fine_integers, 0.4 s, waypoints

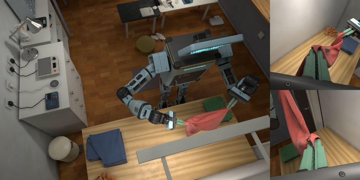R 467 -212 1244, 34 89 -31, 93 -36 0, 2. L 459 57 1349, 50 -75 -43, -84 -55 0, 3. Base. Camera 705 -596 2414, -42 10 -90, 24 97 -1
46671,-21171,124401,-17397,-11967,-12654,243,45916,5689,134935,20249,-10957,12790,253,0,0,0

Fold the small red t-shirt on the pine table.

46441,-19769,119880,-15757,-12471,-12292,0,45994,4081,138105,20372,-12280,11508,0,3,-11,0
